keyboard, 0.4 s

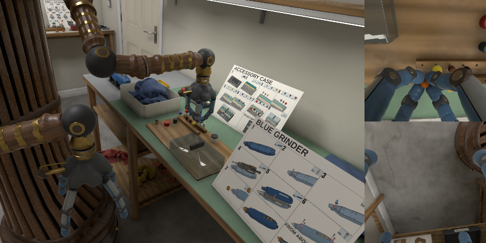R -232 607 540, 0 100 0, 34 0 94, 195, tips 0 -110 179, 109 0 179, 0 109 179, -109 0 179. L 117 569 1038, 0 100 0, -98 0 22, 10, tips 0 14 178, 15 0 178, 0 -16 179, -15 0 178. Base. Camera 663, 4 50 87, 100 -7 0

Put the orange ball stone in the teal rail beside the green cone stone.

L> d9 r39 w76 x10
